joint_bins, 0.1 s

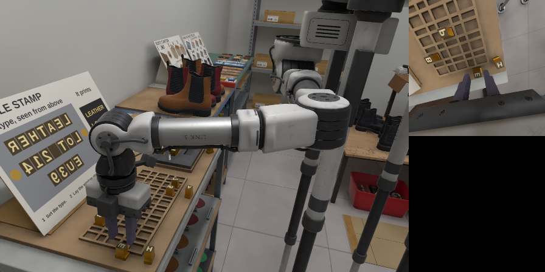R joints -103 91 95 88 89 86 109, 524 490 68, -1 0 -100, -100 5 1, 30. Torso joints 688. Base. Camera 268 891 502, 22 -88 -42, -96 -27 6

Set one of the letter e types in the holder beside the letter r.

129 127 129 127 129 127 128 70 128 128 128 128
